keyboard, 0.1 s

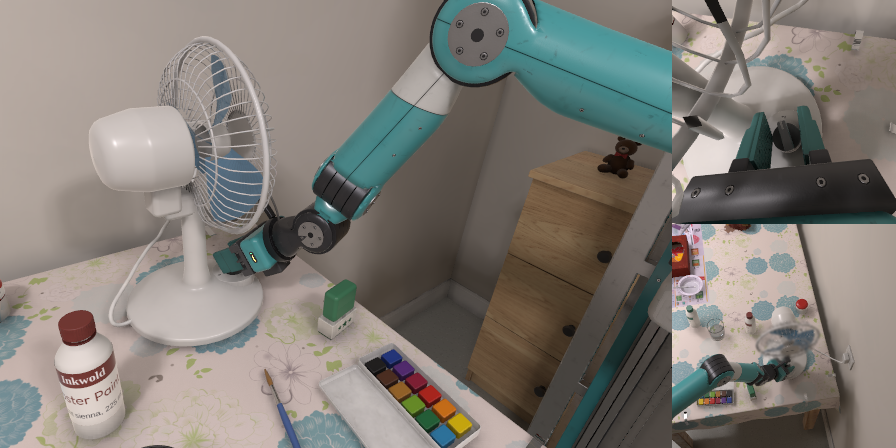R -136 385 584, -77 56 32, 38 -1 93, 30. Camera 1199, 5 46 88, 99 -10 0

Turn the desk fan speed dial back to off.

> q4 x30
